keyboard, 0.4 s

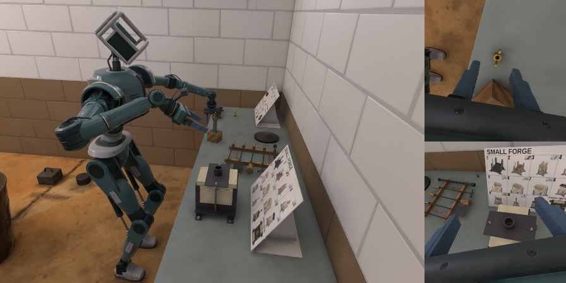R -34 411 1002, 82 54 21, 25 0 -97, 110. L 11 737 1831, 0 100 1, 100 0 0, 45. Base. Camera 826, 1 44 90, 100 -2 0

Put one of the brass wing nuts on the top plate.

L> d4 f47 s4 e1 x14
